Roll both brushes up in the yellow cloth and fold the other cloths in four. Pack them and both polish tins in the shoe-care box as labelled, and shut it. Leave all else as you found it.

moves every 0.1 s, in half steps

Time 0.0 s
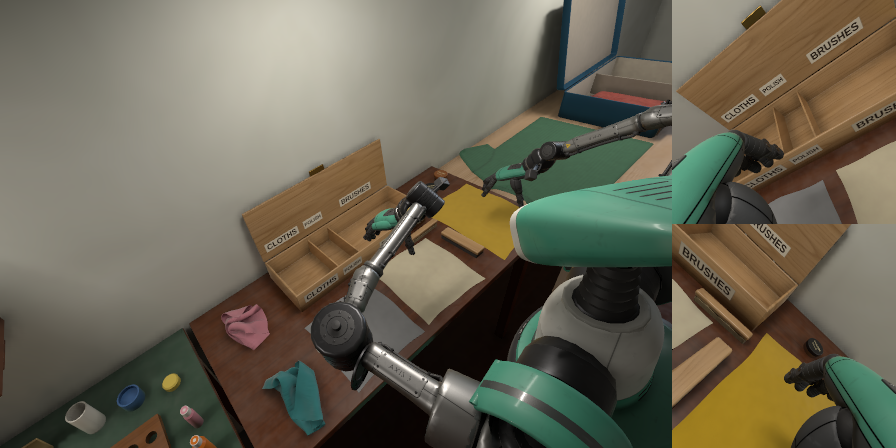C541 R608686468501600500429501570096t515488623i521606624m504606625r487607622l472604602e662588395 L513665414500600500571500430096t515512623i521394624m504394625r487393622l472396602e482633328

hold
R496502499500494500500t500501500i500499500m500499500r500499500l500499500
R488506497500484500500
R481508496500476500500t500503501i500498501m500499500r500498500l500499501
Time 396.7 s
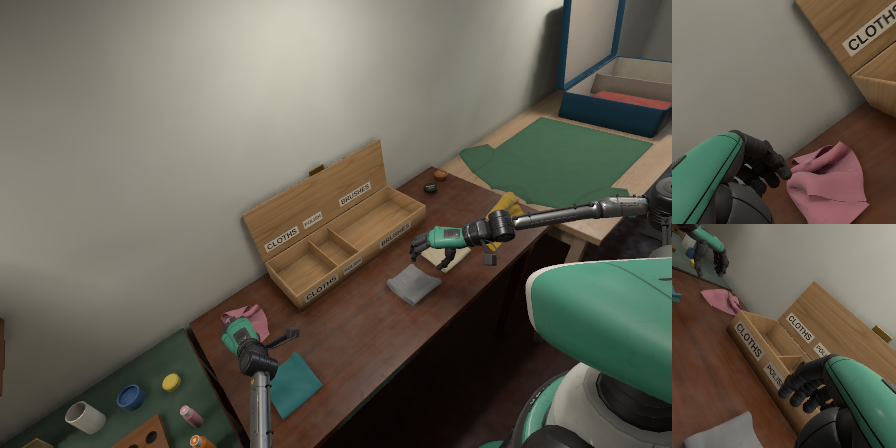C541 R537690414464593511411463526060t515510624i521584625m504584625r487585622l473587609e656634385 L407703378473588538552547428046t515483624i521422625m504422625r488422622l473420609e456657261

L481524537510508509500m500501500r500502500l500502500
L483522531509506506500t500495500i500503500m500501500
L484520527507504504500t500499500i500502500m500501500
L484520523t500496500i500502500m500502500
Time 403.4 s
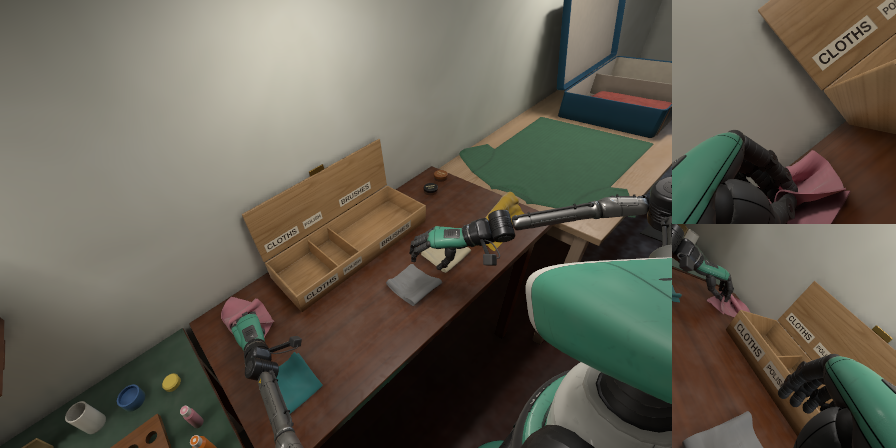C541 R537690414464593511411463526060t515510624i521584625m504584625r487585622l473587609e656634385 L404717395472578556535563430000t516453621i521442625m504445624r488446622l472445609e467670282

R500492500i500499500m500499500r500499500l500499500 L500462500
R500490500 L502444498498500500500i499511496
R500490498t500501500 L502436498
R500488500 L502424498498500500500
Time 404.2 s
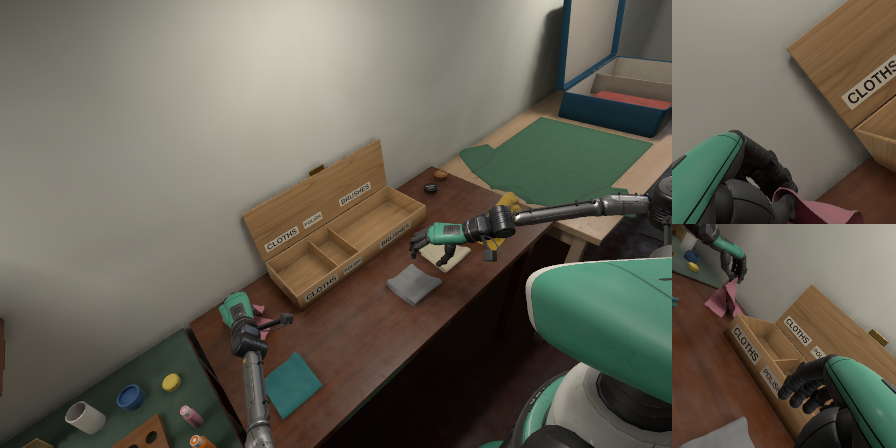C541 R537687414464593511411463526057t515510624i521583625m504583625r487584622l473585609e656633384 L405690395473580554536560429000t516454621i521442625m504445624r488447622l472445609e457652275

R500486500r500499500 L504418499496502499500e487414495
R500484500t500501500i500499500m500499500 L505418497496502499500e491418494
R498484500m500499500r500499500l500499500 L509418496497502497500
R498484500t500505500i500497500m500499500 L509412496495500497500
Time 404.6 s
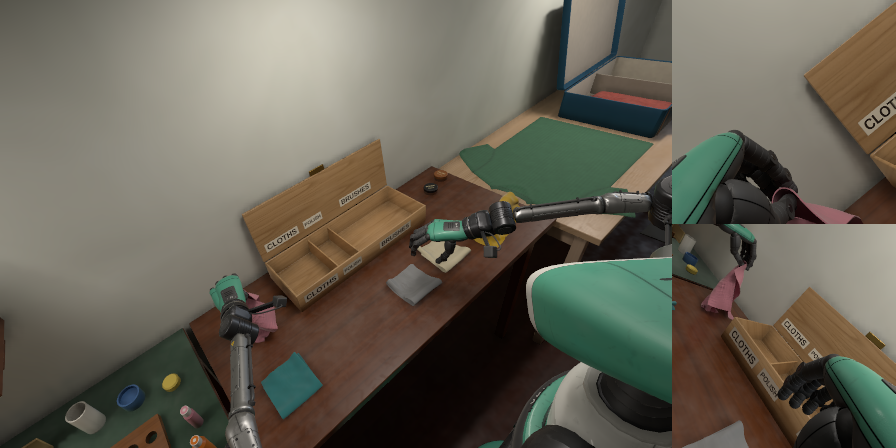C541 R537684414464593511411463526056t515511624i521582625m504582625r487583622l473585609e657633384 L406676394474581553536559427000t516454621i521442625m504445624r488447622l472445609e455636273

R498484500t500502500i500499500m500499500r500498500l500499500 L511406496494500499500
R498482500t500504500i500498500m500498500 L517402496496502499500
R498482500t500499500m500499500l500499500 L520402494496504499500
R498482500m500499500 L522404495497504497500
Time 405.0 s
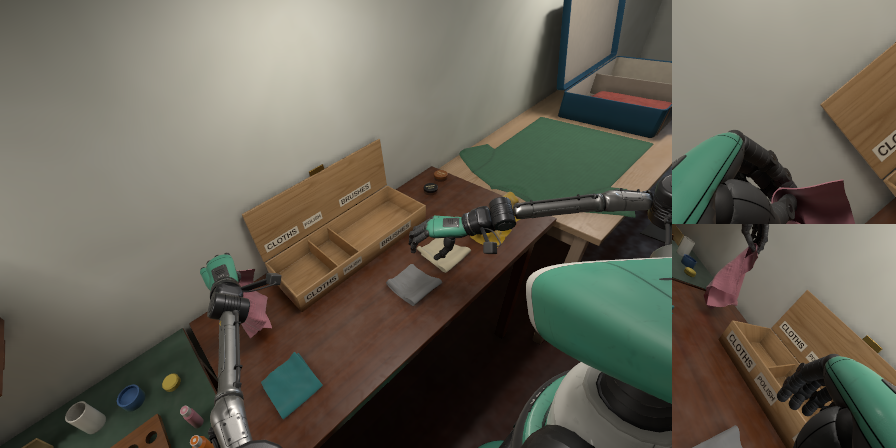C541 R536680414464593511411463526051t515515624i521580625m504581625r488581622l473583609e657632384 L409655393476583550536556425000t516454621i521442625m504445624r488447622l472445609e457621272

R498482500t500501500r500499500l500499500 L524408495495502497500e510456494
R498482500t500501500m500499500 L528412496495502497500e510462492
R498482500t500501500r500498500l500499500 L528418494e508468494
R500482500i500499500m500499500 L530432495496504499500e508474494
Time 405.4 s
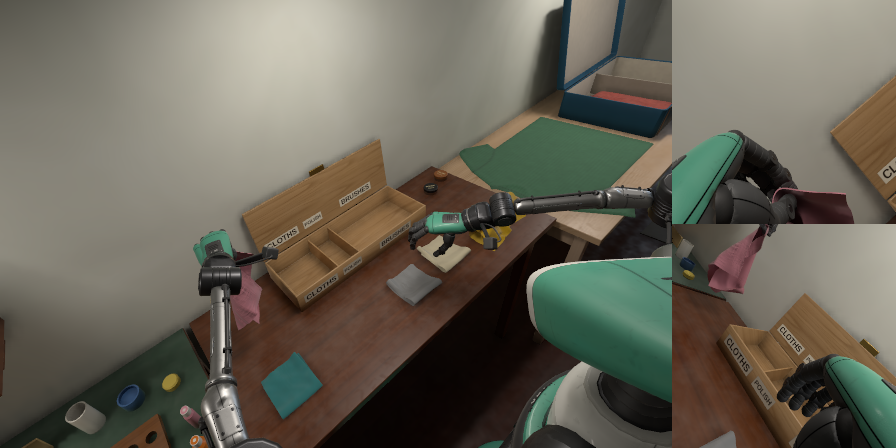C541 R536677414464593511411463526050t515515624i521580625m504580625r488580622l473582609e656631384 L414637392478585548536553423000t516454621i521442625m504445624r488447622l472445609e459613270

R500482500i499500500l500499500 L528444494494504499500
R498480500t500505500i500498500m500499500 L530456496497504497500
R498484500t500501500m500498500r500499500l500499500 L530474495497502497500
R498482500t500504500i500498500 L532488495497502497500
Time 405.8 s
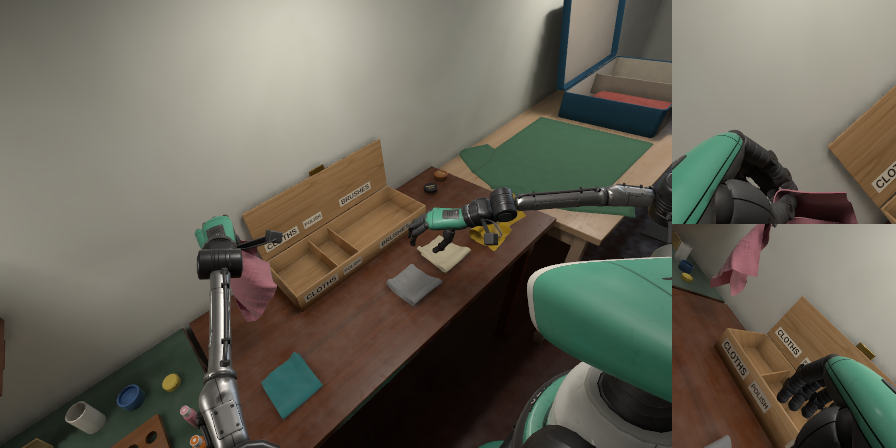C541 R536673414464593511411463526046t515517624i521578625m504579625r488579622l473581609e656631384 L420628391480586546535550421000t516454621i521442625m504445624r488447622l472445609e460610269

R498482500t500499500l500499500 L538494496496502499500
R498482500m500499500l500499500 L544502498494502499500
R498484500t500499500r500499500l500499500 L551504499495502497500
R500484500i500499500m500499500l500499500 L557506501497504497500e506484493
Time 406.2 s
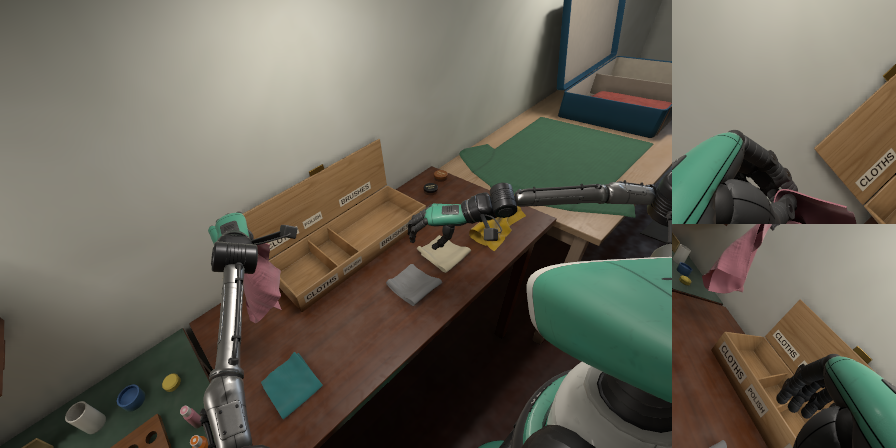C541 R535670414464593511411463526046t515517624i521578625m504577625r488578622l472580609e656630384 L429628390482588544534547419000t516454621i521442625m504445624r488447622l472445609e460608267

R500484500i500501500r500498500l500499500 L564506500496504499500
R498482500t500505500i500498500m500499500l500499500 L567506501496504499500
R498482500t500501500m500499500l500499500 L569508501494502499500
R498484500t500503500m500499500 L571510504495502497500
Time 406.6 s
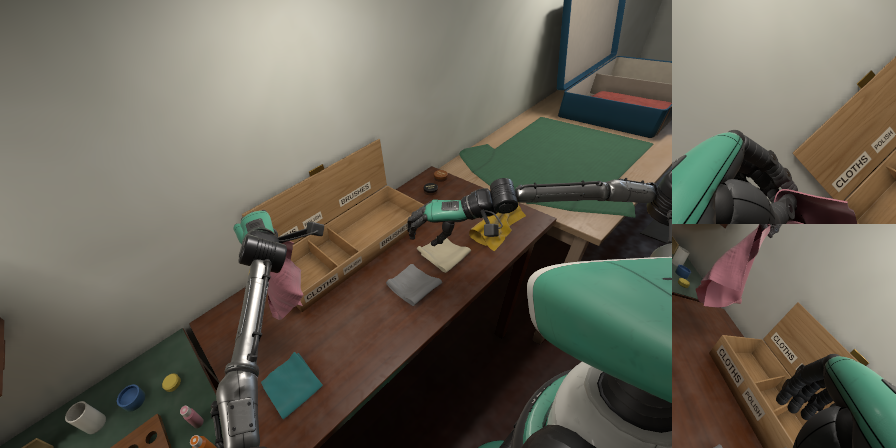C541 R535667414464593511411463526043t515519624i521577625m504577625r488577622l472579609e656629384 L441629391484589542533545417000t516454621i521442625m504445624r488447622l472445609e461605266

R500486502t500499500i500501500l500499500 L572510506495504497500
R500486500i500499500 L572510506e510484509
R498486500t499500500i500501500r500499499l500499500 L573508504496504499500e512480509
R498488498t499500500i500499500m500499500 L571510504494504499500e512482511
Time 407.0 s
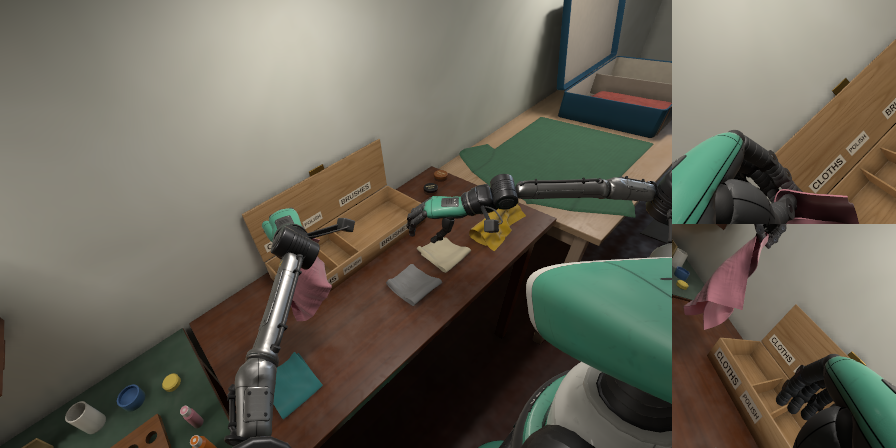C541 R534664414464593511411463526042t515518624i521576625m504576625r488576622l472578609e656629385 L457632392486591539532542415000t516454621i521442625m504445624r488447622l472445609e463602268

R498486500t500501500i500501500m500499500r500499500l500499500 L569508503e511486515
R498488500i500499500 L563510504496502499500e511488515
R498490500i500498500m500499500 L558508505496502499500e511488515
R500490500i500498500 L551504503497502497500e511488515
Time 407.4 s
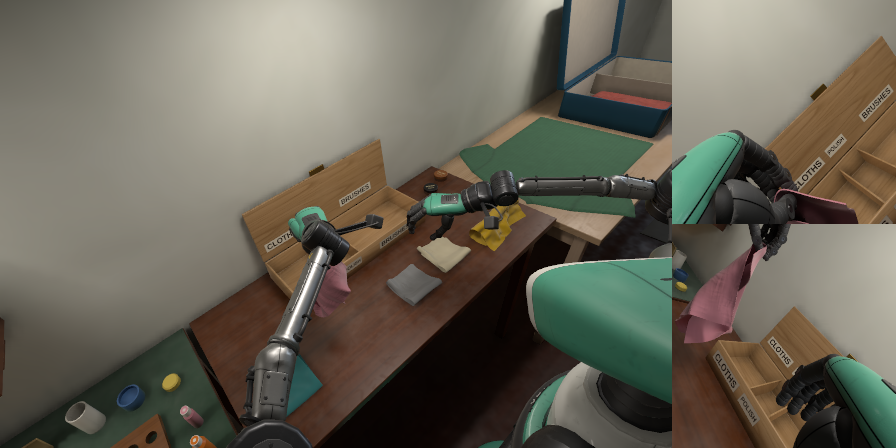C541 R534661414464593511411463526041t515519624i521575625m504575625r488575622l472577609e655628385 L470634393487592537530539413000t516454621i521442625m504445624r488447622l472445609e466599271

R500492500 L545504502
L527502500498502500500
hold
hold
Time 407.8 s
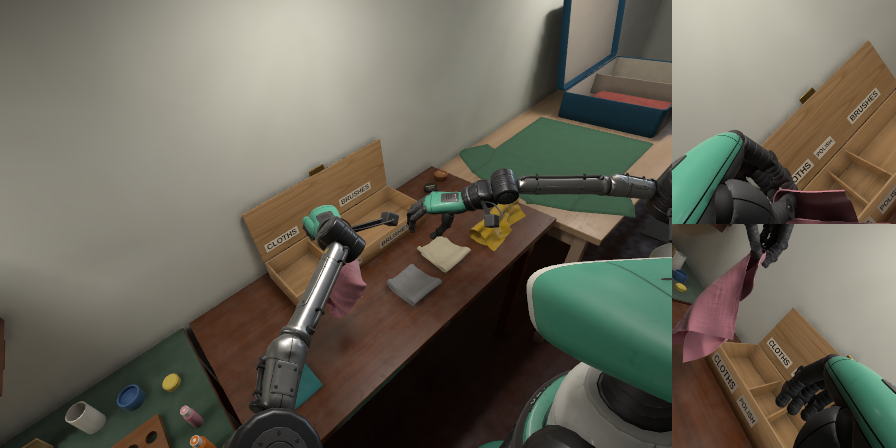C541 R534660414464593511411462526040t515519624i521574625m504574625r488575622l472577609e655628385 L476635393488593535529537412000t516454621i521442625m504445624r488447622l472445609e467598273

hold
hold
L500500500
hold
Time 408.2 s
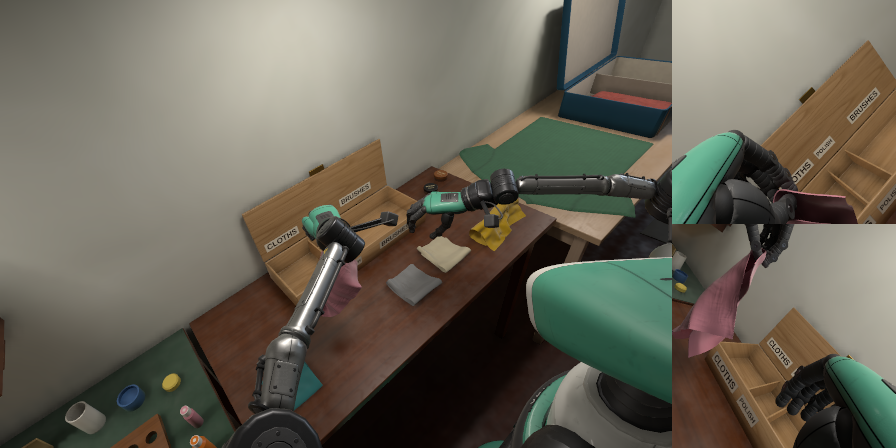C541 R534661414464593511411463526040t515519624i521574625m504574625r488575622l472577609e655628385 L476635393488593535529537412000t516454621i521442625m504445624r488447622l472445609e467598273

hold
hold
hold
hold
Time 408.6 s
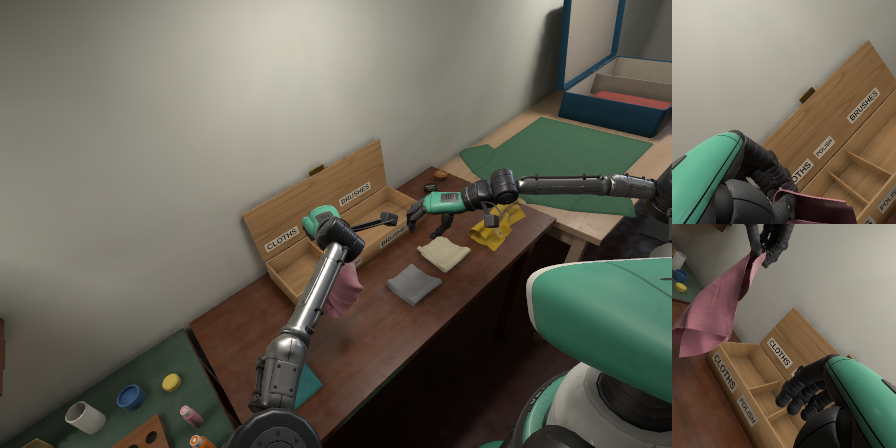C541 R534661414464593511411463526040t515519624i521574625m504574625r488575622l472577609e655628385 L476635393488593535529537412000t516454621i521442625m504445624r488447622l472445609e467598273

hold
hold
hold
hold
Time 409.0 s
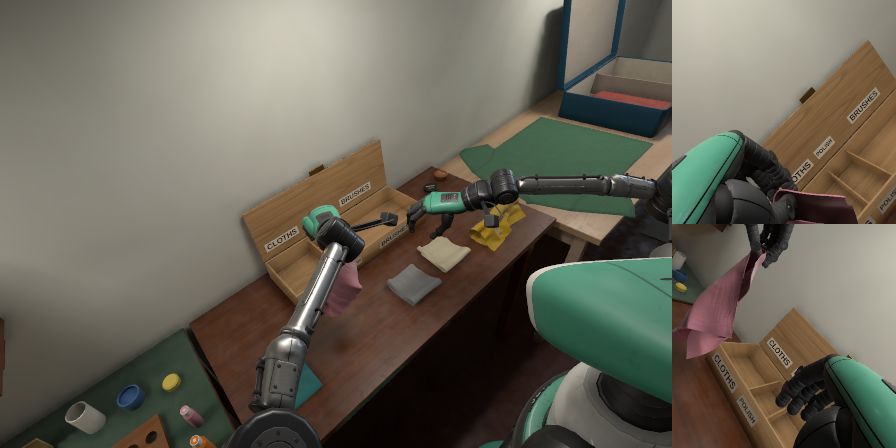C541 R534661414464593511411463526040t515519624i521574625m504574625r488575622l472577609e655628385 L476635393488593535529537412000t516454621i521442625m504445624r488447622l472445609e467598273

hold
hold
hold
hold
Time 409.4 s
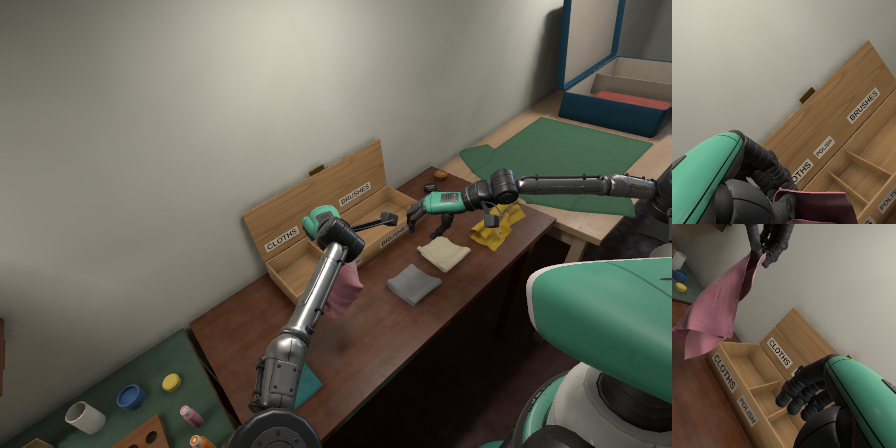C541 R534661414464593511411463526040t515519624i521574625m504574625r488575622l472577609e655628385 L476635393488593535529537412000t516454621i521442625m504445624r488447622l472445609e467598273

hold
hold
hold
hold
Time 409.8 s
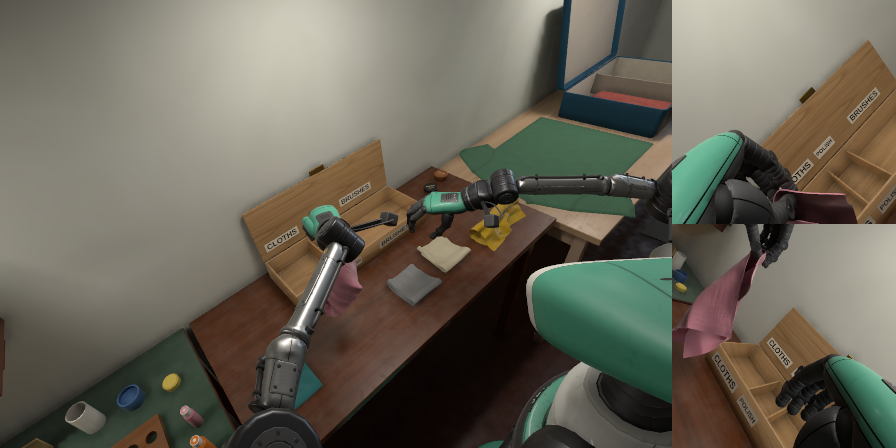C541 R534661414464593511411463526040t515519624i521574625m504574625r488575622l472577609e655628385 L476635393488593535529537412000t516454621i521442625m504445624r488447622l472445609e467598273

hold
hold
hold
hold
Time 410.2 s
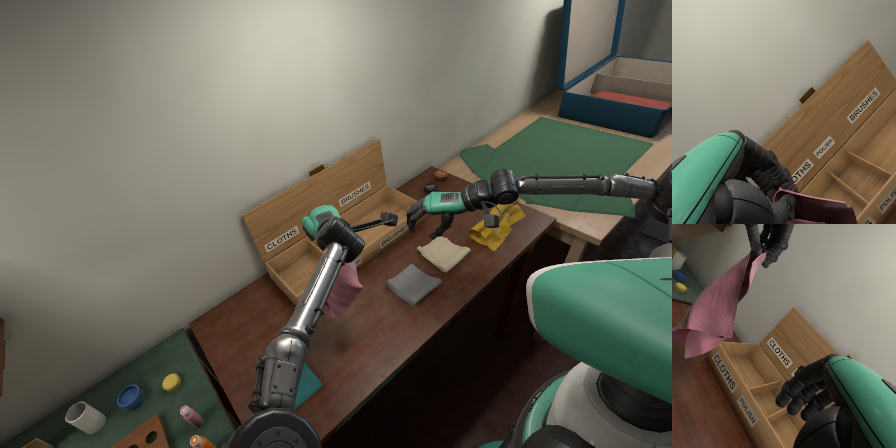C541 R534661414464593511411463526040t515519624i521574625m504574625r488575622l472577609e655628385 L476635393488593535529537412000t516454621i521442625m504445624r488447622l472445609e467598273

hold
hold
hold
hold
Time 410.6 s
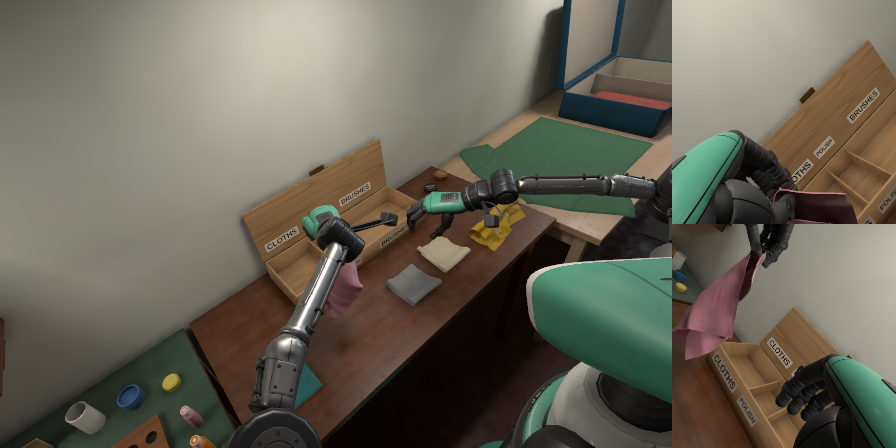C541 R534661414464593511411463526040t515519624i521574625m504574625r488575622l472577609e655628385 L476635393488593535529537412000t516454621i521442625m504445624r488447622l472445609e467598273

hold
hold
hold
hold
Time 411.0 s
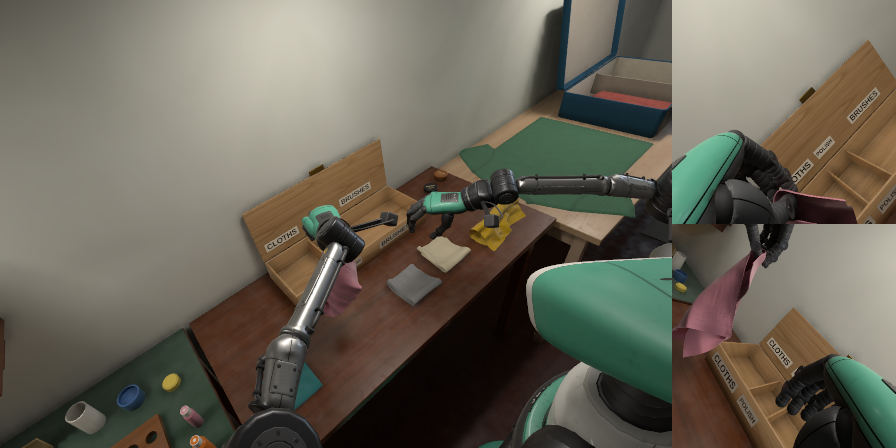C541 R534661414464593511411463526040t515519624i521574625m504574625r488575622l472577609e655628385 L476635393488593535529537412000t516454621i521442625m504445624r488447622l472445609e467598273

hold
hold
hold
hold
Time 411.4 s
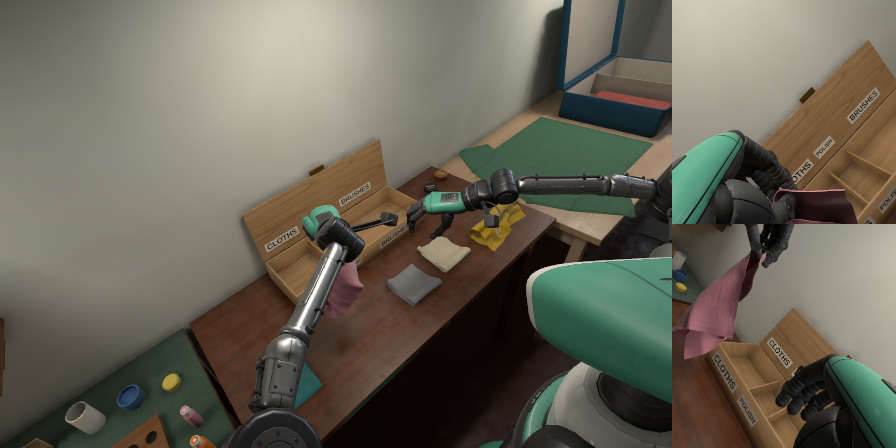C541 R534661414464593511411463526040t515519624i521574625m504574625r488575622l472577609e655628385 L476635393488593535529537412000t516454621i521442625m504445624r488447622l472445609e467598273

hold
hold
hold
hold
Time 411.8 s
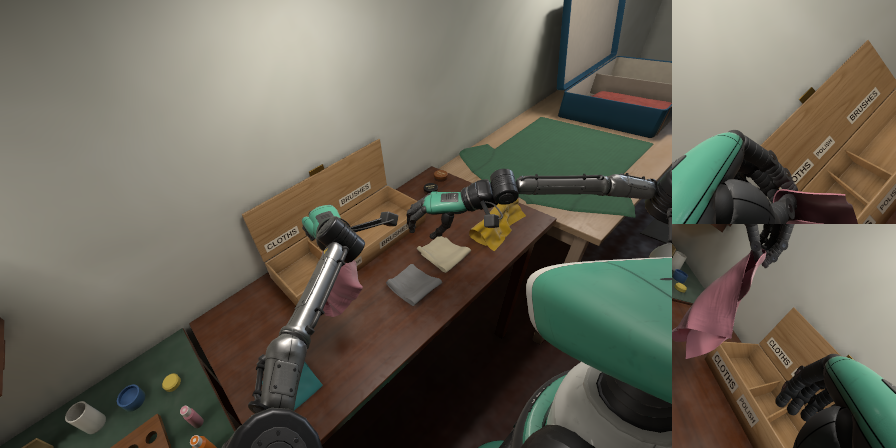C541 R534661414464593511411463526040t515519624i521574625m504574625r488575622l472577609e655628385 L476635393488593535529537412000t516454621i521442625m504445624r488447622l472445609e467598273

hold
hold
hold
hold
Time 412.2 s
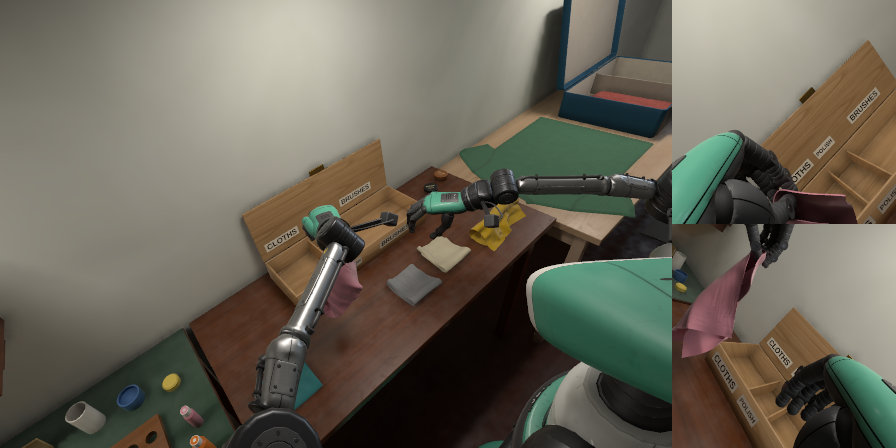C541 R534661414464593511411463526040t515519624i521574625m504574625r488575622l472577609e655628385 L476635393488593535529537412000t516454621i521442625m504445624r488447622l472445609e467598273

hold
hold
hold
hold
